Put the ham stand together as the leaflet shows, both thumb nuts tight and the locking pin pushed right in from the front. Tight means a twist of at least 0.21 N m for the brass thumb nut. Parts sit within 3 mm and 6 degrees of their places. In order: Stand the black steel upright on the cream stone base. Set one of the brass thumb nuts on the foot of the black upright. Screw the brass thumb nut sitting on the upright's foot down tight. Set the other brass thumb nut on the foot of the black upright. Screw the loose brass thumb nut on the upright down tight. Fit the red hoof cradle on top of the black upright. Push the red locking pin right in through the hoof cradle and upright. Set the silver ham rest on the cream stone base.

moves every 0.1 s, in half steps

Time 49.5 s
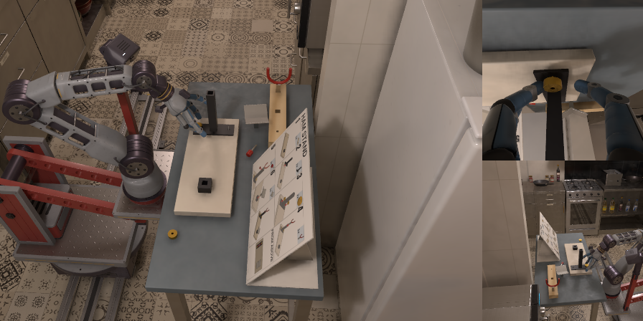C550 R465766523563578501506495600042t518467649i518525647m482574647r482426646e334728507

R485500445481518502500
R529502444481516502500
R555500471
R548500517506494499500
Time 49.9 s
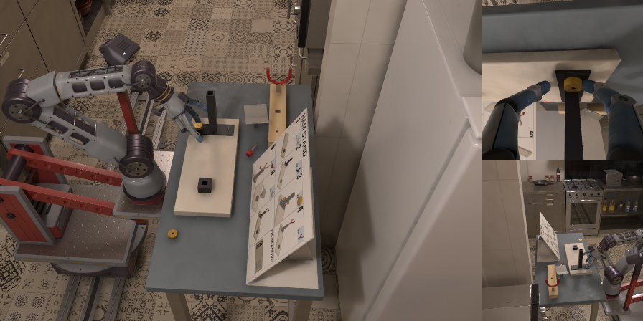C550 R466766516562578489513504599044t518475647i518535648m482574647r482426646e336725511

R518502551519486498500
R472500553519486498500
R447498532
R461500497498502501500
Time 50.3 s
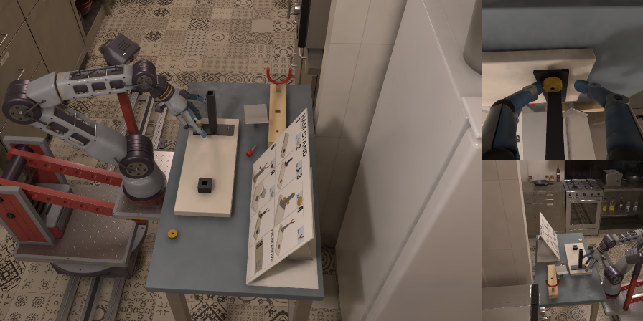C550 R465766523563578500506495600043t518466649i518525647m482574647r482426646e334728506

R493502472492508502500
R511504472492508502500
hold
R501500497
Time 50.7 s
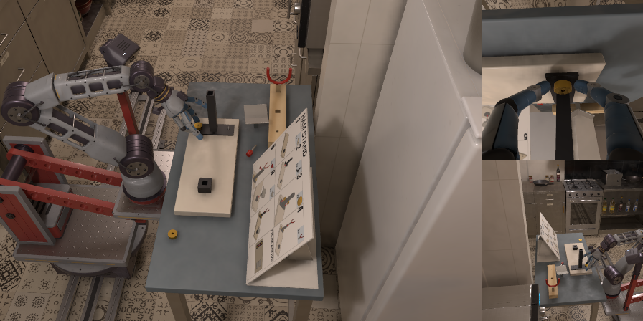C550 R465766519562578495510499600033t518475647i518525647m482574647r482426646e333728508

hold
hold
Rm500497500r500504500
Rm500483505r500517505
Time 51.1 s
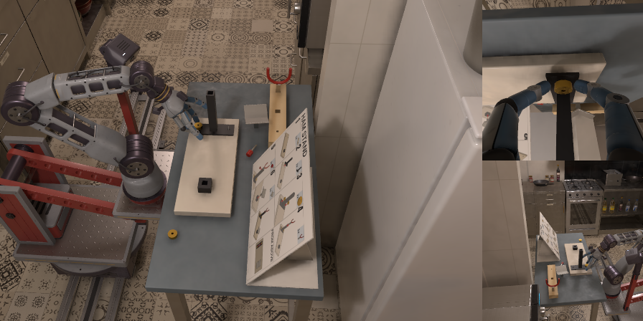C550 R465766519562578495510499599033t518476647i518525647m482572647r482428647e333728508

Rm500483505r500517505
Rm500483504r500517504
Rm500482503r500517503
Rm500482502r500518502
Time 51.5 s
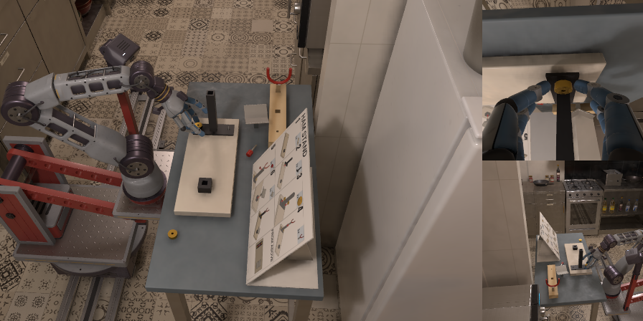C550 R465766519562578495510499599033t518475647i518525647m482550652r482449652e333728508

Rm500482501r500518501
Rm500482500r500517500
Rm500483499r500517499
Rm500483498r500517498
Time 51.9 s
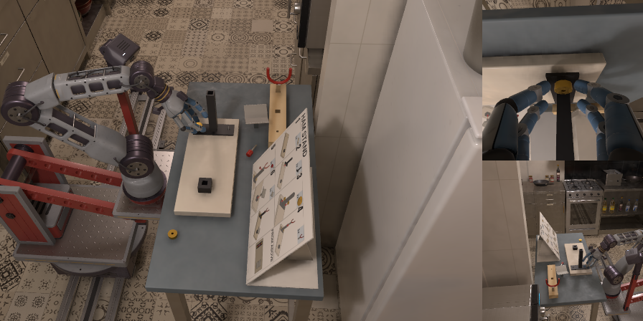C550 R465766519562578495510499599033t518476647i518525647m482529652r482470652e333728508

Rm500483497r500517497
Rm500483496r500517496
Rm500486496r500515496
R500500500500496500500m500490496r500512496
